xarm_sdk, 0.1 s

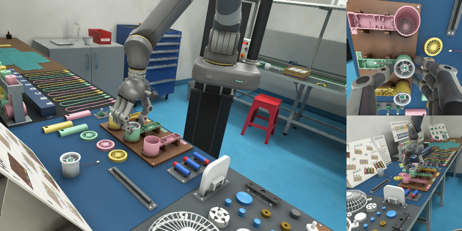R 419 -279 77, 4 -1 -100, 81 -58 4, 52, tips 0 -38 176, 30 33 178, 0 37 179, -30 32 178. Base. Camera 1206 -52 502, -90 -10 -42, -16 98 12
arm.set_servo_cartesian([418.9, -279.5, 77.1, 178.0, -0.9, 54.3])
arm.set_gripper_position(289)
arm.move_thumb(0.0, -38.1, 176.4)
arm.move_index(30.3, 32.9, 178.0)
arm.move_middle(0.0, 37.1, 178.6)
arm.move_ring(-30.3, 32.4, 178.1)
base.move(0.0, 0.0, 0.0)

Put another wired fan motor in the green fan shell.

arm.set_servo_cartesian([418.9, -279.4, 77.2, 178.0, -0.9, 54.3])
arm.set_gripper_position(205)
arm.move_thumb(0.0, -34.6, 175.5)
arm.move_index(30.3, 33.7, 177.9)
arm.move_middle(0.0, 32.4, 177.7)
arm.move_ring(-30.3, 33.2, 178.1)
base.move(0.2, 0.0, 0.0)
